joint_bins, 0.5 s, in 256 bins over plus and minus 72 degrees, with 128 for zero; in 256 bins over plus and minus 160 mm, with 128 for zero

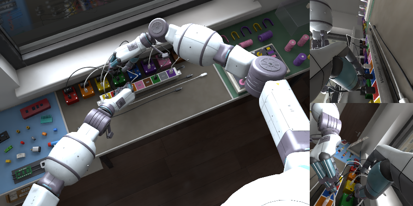R joints 74 23 -77 60 134 -53 -83, 776 62 143, 0 47 -88, 1 88 47, 22, tips 23 30 150, 23 90 153, 9 54 89. L joints 53 46 -72 98 47 -10 -42, 716 73 70, 75 -14 -65, -2 97 -24, 0, tips 20 -43 153, 24 -74 156, 9 -54 88. Torso joints 556. Base. Camera 148 151 1299, 34 -14 -93, -39 -92 0

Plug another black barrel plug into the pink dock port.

132 128 123 131 123 130 135 107 128 125 128 128 131 129 128 128 128 122 132 135 137 123 122 131 18 128 129 128 128 128 127 128 129 130 129 128 128 128
